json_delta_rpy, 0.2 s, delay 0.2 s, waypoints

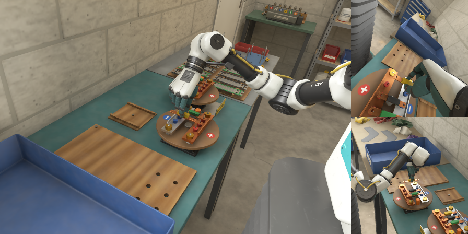R 415 -321 134, 0 0 -100, 23 97 0, 4, tips 15 33 124, 16 58 125, 6 45 63, -10 42 56, -22 42 50. Base. Camera 279 385 598, 18 -81 -56, -95 -30 12

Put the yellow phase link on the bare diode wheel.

{"arm": {"position": {"x": -10.5, "y": -14.5, "z": -13.3}, "rotation": {"roll": 0.0, "pitch": 0.1, "yaw": 1.4}, "grip": 0.00, "thumb": {"thumb_x": 1.0, "thumb_y": 11.1, "thumb_z": -3.6}, "index": {"index_x": 1.6, "index_y": -9.7, "index_z": -3.3}, "middle": {"middle_x": 0.0, "middle_y": 0.0, "middle_z": -0.1}, "ring": {"ring_x": -0.1, "ring_y": 0.2, "ring_z": -0.1}, "little": {"little_x": 0.8, "little_y": -1.0, "little_z": 0.7}}, "base": {"forward": 0.0, "left": 0.1, "turn_left": 0.0}}
